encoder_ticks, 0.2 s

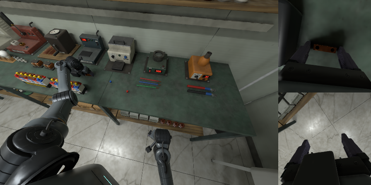R joints 0 6 -44 114 13 -111 32, 321 -24 851, 0 0 -100, 0 -100 0, 94. L joints 23 45 51 45 -59 -74 -152, 397 793 896, 22 14 -97, 52 -85 0, 78. Torso joints 462. Base. Camera 213 41 1579, 40 31 -86, 60 -80 0
2050,2115,1548,3346,2192,791,2415,94,2315,2564,2623,2560,1378,1209,320,78,462,0,0,2048

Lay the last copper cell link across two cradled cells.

2050,2115,1547,3346,2192,791,2416,94,2315,2565,2623,2559,1379,1210,320,38,462,0,0,2048
